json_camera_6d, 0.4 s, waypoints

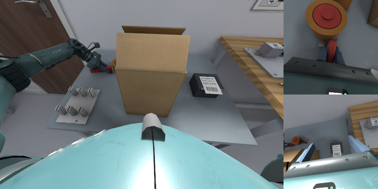R 338 -253 253, -2 -8 100, 100 1 2, 110. L -214 -157 655, 63 41 66, 11 79 -60, 22. Base. Head 5 52. Camera 443, 0 -61 -79
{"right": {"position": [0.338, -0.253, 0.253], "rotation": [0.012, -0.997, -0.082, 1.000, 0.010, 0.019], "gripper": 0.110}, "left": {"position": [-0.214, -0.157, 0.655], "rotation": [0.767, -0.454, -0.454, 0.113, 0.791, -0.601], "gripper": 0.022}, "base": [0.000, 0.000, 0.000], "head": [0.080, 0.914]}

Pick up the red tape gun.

{"right": {"position": [0.338, -0.253, 0.253], "rotation": [0.012, -0.997, -0.082, 1.000, 0.010, 0.019], "gripper": 0.109}, "left": {"position": [-0.214, -0.173, 0.634], "rotation": [0.768, -0.451, -0.455, 0.111, 0.793, -0.599], "gripper": 0.000}, "base": [0.000, 0.000, 0.000], "head": [0.081, 0.914]}
